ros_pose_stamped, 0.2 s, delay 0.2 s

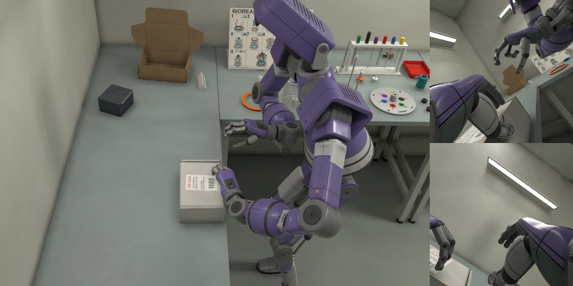R 299 -32 978, 85 -5 -53, 53 -3 85, 60, tips 15 10 125, 23 84 125, 6 84 125, -10 40 66. L 344 79 886, 15 -68 -72, -16 70 -70, 42, tips 17 -19 125, 21 -75 125, 4 -75 126, -12 -76 122. Base. Camera 579 1244 2137, -13 -73 -67, -99 13 4
right_pose: {position: {x: 0.2992, y: -0.0322, z: 0.9781}, orientation: {x: 0.637, y: 0.599, z: 0.333, w: 0.351}}
right_gripper: {position: 0.0595}
right_thumb: {thumb_x: 0.0146, thumb_y: 0.0097, thumb_z: 0.1248}
right_index: {index_x: 0.0235, index_y: 0.0840, index_z: 0.1251}
right_middle: {middle_x: 0.0061, middle_y: 0.0843, middle_z: 0.1254}
right_ring: {ring_x: -0.0098, ring_y: 0.0400, ring_z: 0.0659}
left_pose: {position: {x: 0.3435, y: 0.0791, z: 0.8858}, orientation: {x: -0.103, y: 0.921, z: -0.374, w: 0.041}}
left_gripper: {position: 0.0416}
left_thumb: {thumb_x: 0.0172, thumb_y: -0.0185, thumb_z: 0.1247}
left_index: {index_x: 0.0206, index_y: -0.0751, index_z: 0.1255}
left_middle: {middle_x: 0.0037, middle_y: -0.0751, middle_z: 0.1256}
left_ring: {ring_x: -0.0123, ring_y: -0.0761, ring_z: 0.1217}
base: {forward: 0.0000, left: 0.0000, turn_left: 0.000}

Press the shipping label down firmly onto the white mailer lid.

right_pose: {position: {x: 0.2993, y: -0.0322, z: 0.9779}, orientation: {x: 0.637, y: 0.599, z: 0.333, w: 0.351}}
right_gripper: {position: 0.0596}
right_thumb: {thumb_x: 0.0147, thumb_y: 0.0097, thumb_z: 0.1248}
right_index: {index_x: 0.0234, index_y: 0.0842, index_z: 0.1251}
right_middle: {middle_x: 0.0061, middle_y: 0.0845, middle_z: 0.1254}
right_ring: {ring_x: -0.0099, ring_y: 0.0407, ring_z: 0.0653}
left_pose: {position: {x: 0.3593, y: 0.0781, z: 0.9138}, orientation: {x: -0.103, y: 0.921, z: -0.374, w: 0.042}}
left_gripper: {position: 0.0420}
left_thumb: {thumb_x: 0.0130, thumb_y: -0.0183, thumb_z: 0.1238}
left_index: {index_x: 0.0206, index_y: -0.0752, index_z: 0.1255}
left_middle: {middle_x: 0.0037, middle_y: -0.0752, middle_z: 0.1256}
left_ring: {ring_x: -0.0123, ring_y: -0.0758, ring_z: 0.1216}
base: {forward: 0.0001, left: 0.0000, turn_left: 0.000}
